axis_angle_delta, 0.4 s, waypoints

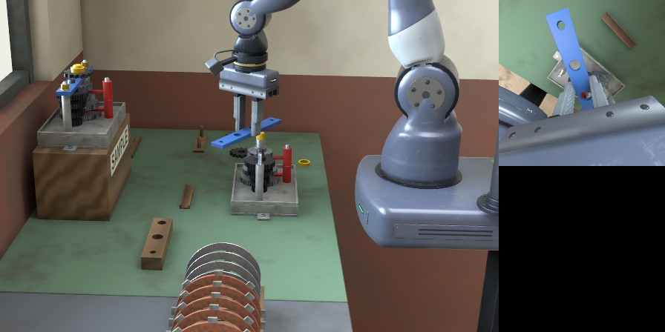R 389 -72 167, 0 0 -100, 82 -57 0, 27. Camera 368 1437 669, 1 -93 -36, -100 -2 2

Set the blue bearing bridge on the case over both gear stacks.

position: -2.4 -4.9 -0.4; rotation: -0.01 0.00 1.00 30.4; gripper: 1.7
